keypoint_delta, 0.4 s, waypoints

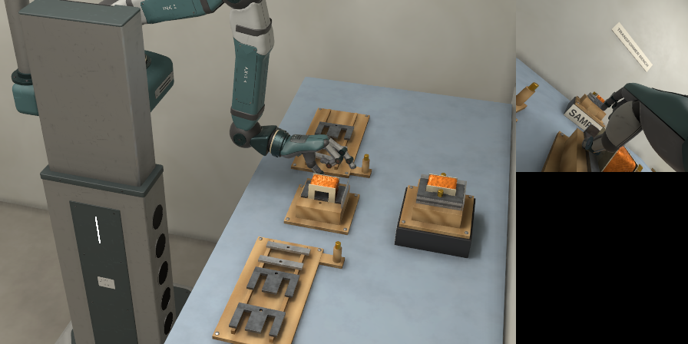R 183 994 1434, 66 71 -26, 66 -71 -27, 43, tips 16 8 124, 15 87 126, 6 44 74. Base. Camera 1082, 0 57 82, 100 0 0

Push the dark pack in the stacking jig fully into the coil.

R497455523495504500504499505t497500500i500498500m500500500 B500500500
